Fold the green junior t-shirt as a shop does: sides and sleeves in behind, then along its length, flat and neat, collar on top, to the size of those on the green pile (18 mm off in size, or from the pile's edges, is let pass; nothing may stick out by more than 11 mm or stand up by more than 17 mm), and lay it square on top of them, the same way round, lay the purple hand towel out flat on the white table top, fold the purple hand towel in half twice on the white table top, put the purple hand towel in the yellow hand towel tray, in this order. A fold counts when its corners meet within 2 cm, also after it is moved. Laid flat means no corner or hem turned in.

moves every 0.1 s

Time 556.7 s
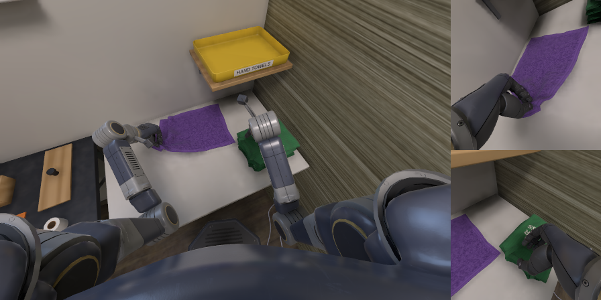C560 R526631349466592520575514565031t515524624i521570626m504570625r488571621l472573609e550629264 L426650349500600500467500405001t516463625i521447626m506446626r487453621l473451610e452626264 E494560

B491511570
Lt506453472i497528486m499516492 B492510565
B493508557
Li497528485 B494507547
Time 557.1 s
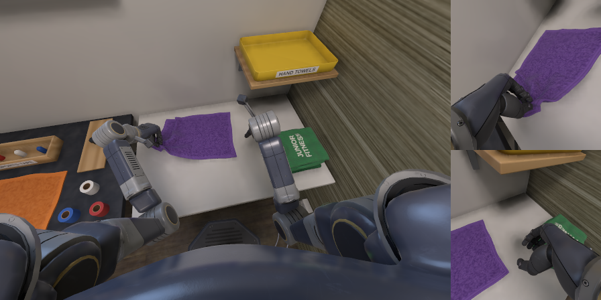C559 R526631349466592520575514565031t515524624i521570626m504570625r488571621l472573609e551629264 L426650349500600500467500405001t515464625i521448626m504446626r487453621l473451610e453626265 E494560

Lt507452471i497528485 B496506536
B498504523
B499501510
hold
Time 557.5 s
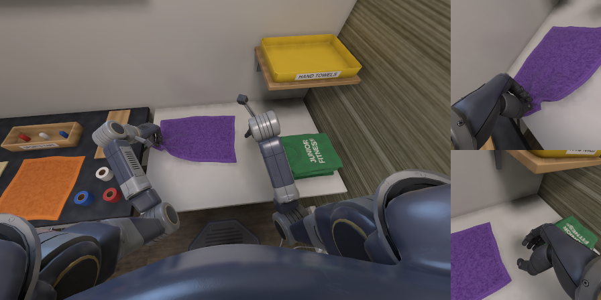C559 R526631349466592520575514565031t515524624i521570626m504570625r488571621l472573609e551629265 L426650349500600500467500405001t515464625i521448626m503446626r487453621l473451610e453626265 E494560

hold
hold
hold
hold
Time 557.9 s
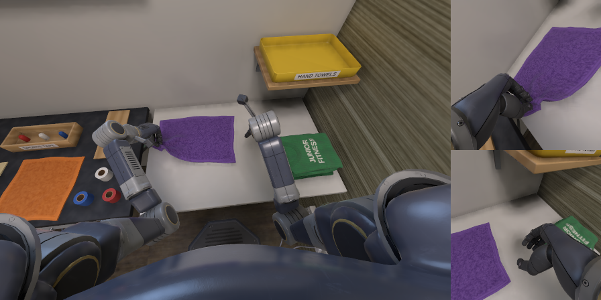C560 R526631349466592520575514565031t515524624i521570626m504570625r488571621l472573609e550629264 L426650349500600500467500405001t515464625i521448626m503446626r487453621l473451610e452626265 E494560

hold
hold
hold
R499500499500496499500t500498500i500501500m500502500r500501500l500501500 L500500499500501500500
